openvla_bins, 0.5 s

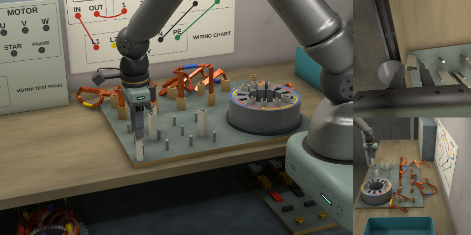R -96 29 1446, 2 91 42, -29 -40 87, 31. Base. Camera 1532, -2 -91 -42

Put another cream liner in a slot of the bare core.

128 135 131 128 128 128 73 128 128 128
